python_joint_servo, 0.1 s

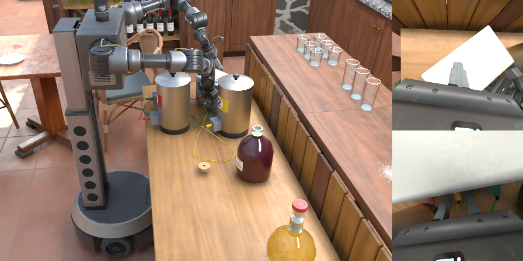R joints 86 -4 -122 72 -33 5 -46, 558 100 71, 9 42 -90, 62 -73 -28, 34. L joints 102 34 -113 105 -56 -22 -31, 626 218 218, 51 -8 -85, -15 -99 1, 0. Torso joints 760. Base. Camera 353 -1828 1180, 6 83 -56, 100 -7 0
right.servo_j([1.510, -0.075, -2.132, 1.256, -0.572, 0.083, -0.805])
right.gripper.move(0.034)
left.servo_j([1.772, 0.592, -1.967, 1.835, -0.977, -0.387, -0.539])
left.gripper.move(0.000)
torso.move(0.760)
base.move(0.000, 0.000, 0.000)

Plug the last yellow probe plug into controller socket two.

right.servo_j([1.552, -0.044, -2.131, 1.330, -0.572, 0.072, -0.775])
left.servo_j([1.782, 0.681, -1.961, 1.824, -0.886, -0.303, -0.785])
torso.move(0.761)
